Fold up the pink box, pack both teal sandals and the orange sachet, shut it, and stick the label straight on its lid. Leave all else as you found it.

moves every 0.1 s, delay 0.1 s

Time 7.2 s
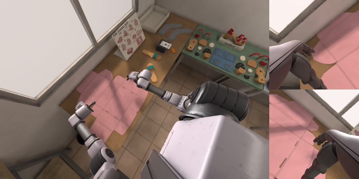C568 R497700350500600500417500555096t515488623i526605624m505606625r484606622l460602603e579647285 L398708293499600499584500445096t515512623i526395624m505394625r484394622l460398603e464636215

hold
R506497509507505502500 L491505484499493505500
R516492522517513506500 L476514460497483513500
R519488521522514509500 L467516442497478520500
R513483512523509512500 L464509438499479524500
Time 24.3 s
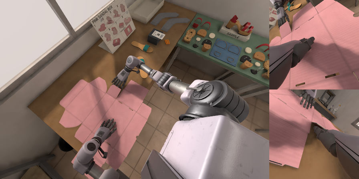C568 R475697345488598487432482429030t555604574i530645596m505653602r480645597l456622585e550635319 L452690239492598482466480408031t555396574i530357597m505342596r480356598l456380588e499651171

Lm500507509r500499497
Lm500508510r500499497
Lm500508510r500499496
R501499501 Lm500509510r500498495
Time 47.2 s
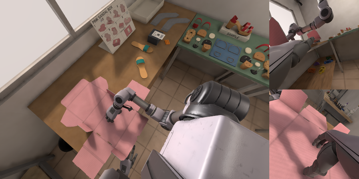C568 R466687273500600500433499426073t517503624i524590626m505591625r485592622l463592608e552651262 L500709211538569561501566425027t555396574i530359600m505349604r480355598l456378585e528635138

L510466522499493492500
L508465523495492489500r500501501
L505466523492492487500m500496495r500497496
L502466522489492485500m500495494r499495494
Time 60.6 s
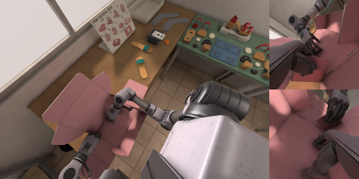C568 R466687273499600500432499426076t517500624i525591626m505591625r485592622l463592608e552651262 L442675237491594534448524418000t513454622i521442626m505445627r489446622l470444609e485646147

hold
hold
L501513498
L503516497
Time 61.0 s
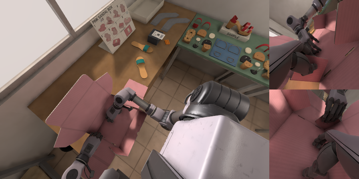C568 R466687273499600500432499426076t517500624i525591626m505591625r485592622l463592608e552651262 L443676237490594534448524418000t513454622i521441626m505445627r489446622l470444609e486646146

L504518496
L504518496
L503517497
hold
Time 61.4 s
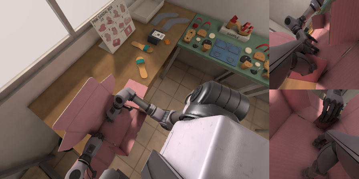C568 R466687273499600499432499426076t517500624i525591626m505591625r485592622l463592608e552651262 L445678236489593534448524418000t512454622i521442626m505445627r489446622l470444609e488645145

hold
hold
R504498500
R505484501500499499500
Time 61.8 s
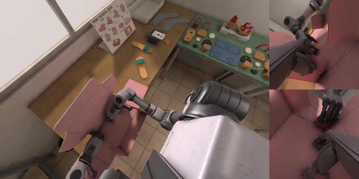C568 R467687273500600500432500426075t516502624i525591626m505592625r485592622l463592608e552651262 L445678236488593534447524418000t512454622i521442626m505445627r489446622l470444609e489645145

R512462505496494503500t499500500i500501500
R518449509494489506500i500501500
R515464509495491504500m500501500
R505488503
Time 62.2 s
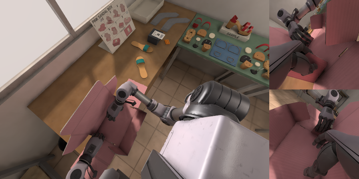C568 R472671275495600494441492420075t515502624i525592626m505591626r485592622l463592608e554651270 L445679236490594533448523418000t513455623i521442626m505445627r489446622l470445609e488645145

hold
hold
hold
hold
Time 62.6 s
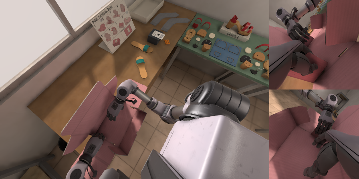C568 R472670275495600493441491420075t515502624i525592626m505592626r485592622l463592608e554651271 L445679235490594533448523418000t513455623i521442626m505445627r489446622l470445609e488645145

R501497501500499501500t500501500i500501500
R507483508496498503500t500504500i500498500m500497500r500496500l501497501
R515469516491496505500t500508500i499494500m500493500r501493500l501494501
R523467521490495503500t500510500i499491500m500490500r501490500l502492501 Lt506470483l500502499
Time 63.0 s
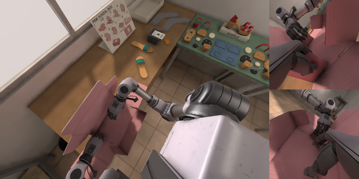C569 R475663278491599486444484418068t515506624i524589626m505589626r486588622l463588609e556651280 L445679235490594533448524418000t513455623i521442626m505445627r489446622l470444609e488646146

R528472520492495498500t500511500i499490500m500489500r501490500l502491500
R534479518494495493500t500511500i499490500m500489500r501490500l502491500
R538488515495495489500t500509500i499490500m500494500r500495500l502491500
R540497506497496490500t500502500i500495500m500495500r500495500l501495500 Li498522491r500506497l500501500
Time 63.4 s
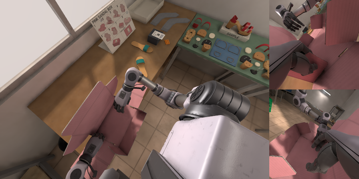C568 R490654285501597476449480416042t515519624i523576626m505576626r487576622l466576609e565646297 L445679235490594533448523418000t513455622i521442626m505445627r489446622l470445609e488646145

R535505497499498494500t500502500i500495500m500496500r500496500l501497500
R523505495499499497500t500502499i500496499m500498499r500496500
Rt501512498i499492498m500496499
Rt500501500i500500499m500499500
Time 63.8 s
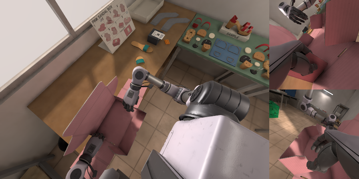C568 R500655284506597475450481416035t515522624i523571625m505572625r487572622l466573609e575644299 L445680235490594533448523418000t513455623i521442626m505445627r489446622l470445609e488646146

Rt500503500i500499500m500498500 Lt506469483r500505498
R500503500t499497501i500501501r500498500l500498500
R499515500t499502501i500498501m500496500r500495500l501495500
R499528500t500503500i500496500m500495500r500495500
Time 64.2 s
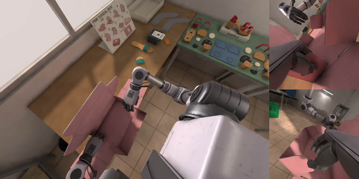C568 R500657284506597475449481416029t515525624i522569625m505569625r487569622l467571609e575644298 L445680235490594533448523418000t513455623i521442626m505445627r489446622l470445609e488646145

R499534500501499500500t500504500i500495500m500495500r500495500l501495500
R499533500t500505500i500495500m500495500r500495500l501495500
R499520500i500496500m500495500r500495500l501495500
Rt500504500i500495500m500495500r500495500l501495500
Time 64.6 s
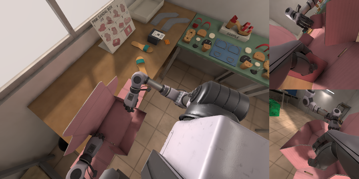C568 R499670284507597475450482415018t515530624i522563625m505562625r488563622l468564609e576646292 L445680235490594533448523418000t513455623i521442626m505445627r489446622l470445609e488646146

Rt500504500i500495500m500495500r500495500l501495500
Rt500504500i500495500m500495500r500495500l501495500
R500500500t500505500i500495500m500495500r500495500l501494500
Rt500505500i500495500m500495500r500495500l501494500
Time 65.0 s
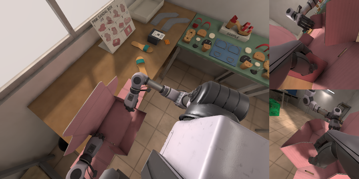C568 R499670284507597476450482415007t515535625i521557625m505556625r488557622l470558610e576646292 L445680235490594533448523418000t513455623i521442626m505445627r489446622l470445609e488646146

Rt500501500i499495500m500495500r501494500l501495500
Rt501507498i500497499m500499499r500498499l501495500
R500500500500500499500t502521492i499491496m500497497r500495498
Rt504533485i499486493m500494496r501494497
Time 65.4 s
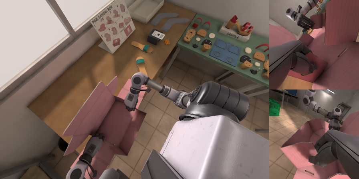C568 R499670284507597476450482415002t515536625i521552625m505553625r489555622l471552610e576646292 L445680235490594533448523418000t513455623i521442626m505445627r489446622l470445609e488646146

R497501502499500500500t505534482i499485492m500491495 L498505501
R495502503498500500500t505533483i499484492m500490495r501492497 L497505502
R492504504497500500500l500499500 L496505503
R490506506495501500500 L495505504
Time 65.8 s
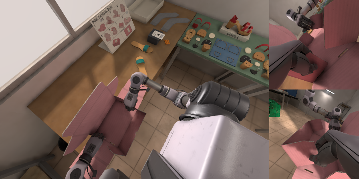C568 R498671285508596473451481415000t515540624i521551624m505553625r489555623l471550610e574646293 L444680236490594533448523418000t513455623i521442626m505445627r489446622l470445609e488646146

R490508507495501500500r501491496 L496505504499500497500
R491511507495501500500 L496504504
R491513506495502499500 L495504504
R492515506496502499500t504530485i499482491r501490495 L495505505500501497500
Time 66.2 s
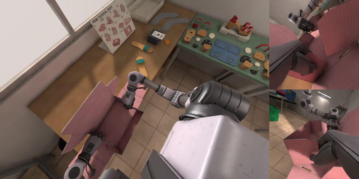C568 R494674288509593465449474418000t515541623i521552625m505554625r489555623l471550610e569647294 L442680237491594532449523417000t513455623i521442626m505445627r489446622l470445609e486646148

R495517504497502499500 L496504504
R497518503497503499500 L496504503499500498500
R498517502497503500500 L497505503499500498500
R500515501498502500500t504528486i498480490m500488494r501492496 L498505502
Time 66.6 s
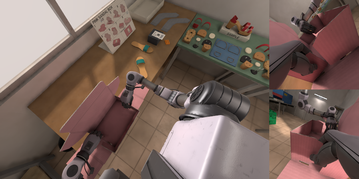C568 R491679290509591460446471421000t515542623i521553625m505554625r489554622l471550610e566647294 L441680239492595531448523418000t513455623i521442626m505445627r489446622l470445609e485647151

R501513499499502500500 L498505502
R501510498499501500500
R502508497
R501507496 Lr500504499
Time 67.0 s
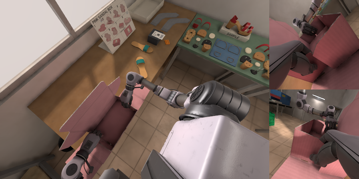C568 R490681290510591459445470422000t516542623i521553625m505553625r489552621l471550610e565647294 L440680240492595531448523418000t513455623i521442626m505445627r489446622l470445609e484647152

R500507494i498479489r500495498
R499507492
R500506493
Ri498480490m500488493r501493497
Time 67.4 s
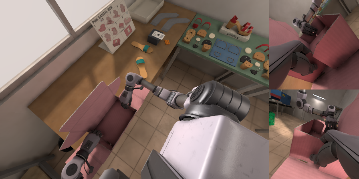C568 R490681289509591460445471422000t515541623i521552625m505553626r489553622l471550610e564648293 L440680240492595531448523418000t513455623i521442626m505445627r489446622l470445609e484647152

R502506497499501500500
hold
Lt504476488i499517493m500511495
L500503499t501491497i500506498m500504499r500501500l500501500
Rt503528487m500487492r501492496 L500501499t500501500i500499500m500499500r500499500l500499500
L500496499
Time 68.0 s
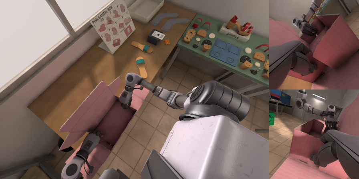C568 R489681289509591460445471422000t515541623i521552625m505553626r489553622l471550610e564648293 L440679240492595531448523418000t513456623i521441626m505444627r489445623l470445609e484647152

L500488499499500497500r500499500l500499500
L499473495499500492500t500500499i500499500m500499500r500499500l500499500
L498460491498501488500t500501499i500497499m500497499r500497500l499497500
L498454488497501486500t501507500i501494500m500493499r500495500l499494500
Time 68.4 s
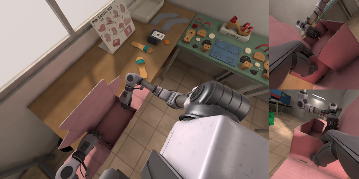C568 R490681289509591459445470422000t515541623i521552625m505553626r489553622l471550610e564648293 L440669238502596530450527417003t513459623i522440626m505442627r488443623l469441610e477646150

L497456485499501485500t502513501i501493500m500492499r499492499l498490500
L488474468509500486500t502514501i501492500m500491499r499490499l498489500
L477492448519498487500t501513501i501491499m500491499r499489499l498491500
L472501433522493487500t500512501i501490500m500490500r499490500l498491500
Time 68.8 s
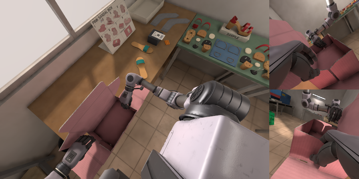C568 R490681289509591460445471422000t515541623i521552625m505553626r489553622l471550610e564648292 L436656226522589541457546422028t515474624i523430626m505431625r487431622l467429609e468637135

Rt503527487r500494497 L472505432522489489500t500511500i501490500m500490500r499489500l498490500
L476509432520486492500t500511500i501490500m500490500r499489500l498492500
L481513432518485494500t500511500i501490500m500490500r499489500l498490500
L490520429515485495500t500509500i501492500m500492500r499492500l499494500
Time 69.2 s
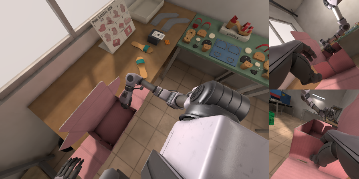C568 R490681289509591460445471422000t515541623i521552625m505553626r489553622l471550610e564648293 L426657198523568569479573435056t515488624i524416626m505418625r486417622l464417610e472621114

L500526433512486497500i500497500
L505531435510487498500l500499500
L506535439508488499500
L504543460505492500500
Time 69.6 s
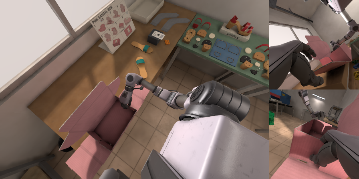C568 R489681289509591460445471422000t515541623i521552625m505553626r489553622l471550610e564648293 L426668171510555583493584446065t515493624i524413626m505413625r486413622l463413610e480619111

L503550480502496500500
L502534496
L502514499
hold
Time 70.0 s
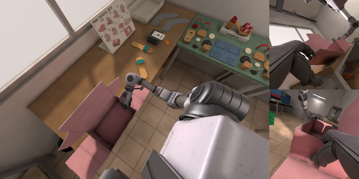C568 R490681289509591460445471422000t515541623i521552625m505553625r489553622l471550610e564648292 L426682167507552585495585448065t515493624i524413626m505413625r486413622l464413610e478630121

hold
hold
Rm500486491
hold
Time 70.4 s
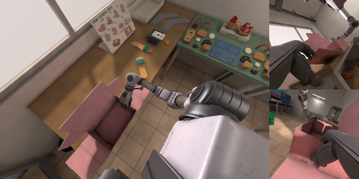C568 R490681289509591460445471422000t515541623i521552625m505553625r489553622l471550610e564648292 L426682167508553584495585447065t515493624i524413626m505413625r486413622l464413610e479630121

L507503509
L516508523
L522507533501501499500
L521501536
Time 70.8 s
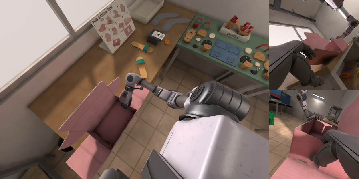C568 R490681289509591460445471422000t515541623i521552625m505553625r489553622l471550610e564648292 L432684175508553585495585448065t515493624i524413626m505413625r486413622l464413610e484632122

L519494537501501500500
L519488539502501500500
L518485541503501500500
L518484540503502500500
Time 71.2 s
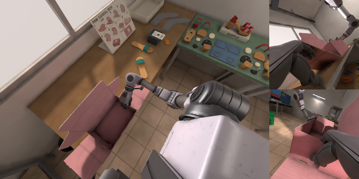C568 R490681289509591460445471422000t515541623i521552625m505553625r489553622l471550610e564648292 L440680193510551586494586450065t515493624i524413626m505413625r486413622l464413610e493633123

L513477536501506500500m500499500
Rt503526488r500495498 L507468531498511501500
L499462523495516502500
L495457520493520502500i500498500
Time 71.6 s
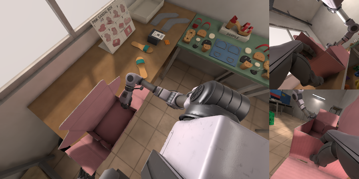C568 R489681289509591459445470422000t515541623i521552625m505553625r489554622l471550610e564648293 L444668207522553582485585449064t515493624i524415626m505413625r486413622l464413610e491634124

L496459525492519502500
L501464533492515503500
L507476538490512505500i500497499
L510488540486512508500i500497499
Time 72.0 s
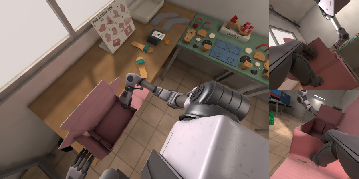C568 R489681289509591459445470422000t515541623i521552625m505553625r489554622l471550610e564648292 L445653220537565566468576443065t515493624i524414625m505413625r486413622l464413610e479637130

L510504536483508510500i500497500
L510519530481503512500
L509530522479500513500i500498500
L506536516478500515500
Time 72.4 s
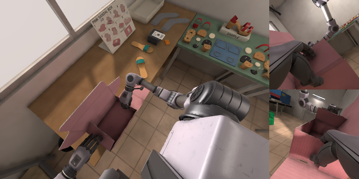C568 R489681289509591460445471422000t515541623i521552625m505553625r489553622l471550610e564648292 L448660233528587542452550428067t515493624i524411625m505411625r486413622l464413610e477644145

L503536510479500514500i500501500m500502500
L501535507480499514500i500502500
L499534507482499512500m500502500
L499534508483500511500m500502500
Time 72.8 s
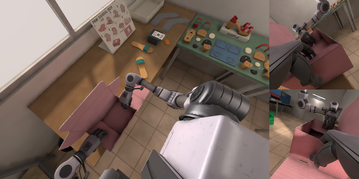C568 R489681289509591460445471422000t515541623i521552625m505553625r489553622l471550610e564648292 L448676236509599514446517418066t515493624i524412625m505412625r486413622l464413610e481648156

L499524505489500507500
Rt503525488i498480489m500485490 L500510501495500503500
L499502498i500502500
Li500502501m500502501
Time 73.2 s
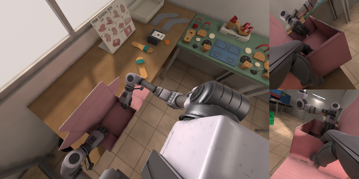C568 R489681289509591460445471422000t515540623i521552624m505553625r489553622l471550610e564648292 L448682237503600504445505417066t515493624i524412625m505413625r486413622l464413610e483650162

hold
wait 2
Lt500499500i500499500r500501500
L500501499t500495500i500498499r500504500l501503500
Lm500500499r500505500l501504500
